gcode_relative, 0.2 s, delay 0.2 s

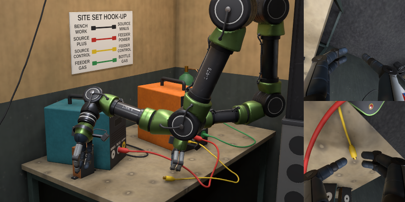R 374 -16 56, 16 20 -97, -54 84 8, 30, tips 0 -24 129, 12 23 130, -12 23 130. L 545 363 173, 5 17 -98, -28 95 15, 35, tips 0 26 145, 12 -25 146, -12 -26 147. Base. Camera -267 1376 712, 46 -86 -24, -88 -47 0

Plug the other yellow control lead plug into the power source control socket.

T1 G91 G1 X2.2 Y0.2 Z-2.6 A0.9 B-0.6 C1.5 S29.8
T2 G91 G1 X0.0 Y0.0 Z0.0 A0.0 B0.0 C0.0 S34.3
